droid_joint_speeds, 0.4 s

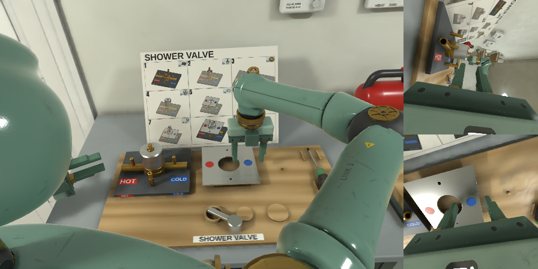R joints 110 46 -107 87 126 -97 69, 561 -288 57, 0 -1 -100, 0 -100 1, 62. L joints 50 59 -61 116 -16 15 -21, 502 99 115, 43 -90 0, 0 0 100, 26. Torso joints 264. Base. Camera -15 -179 599, 78 2 -62, -1 -100 -5

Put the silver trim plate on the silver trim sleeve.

[-0.07, -0.02, 0.00, 0.00, -0.07, 0.06, -0.02, 0.44, 0.00, 0.00, 0.00, 0.00, 0.00, 0.00, 0.00, 0.76, 0.000, 0.000, 0.000, 0.000]
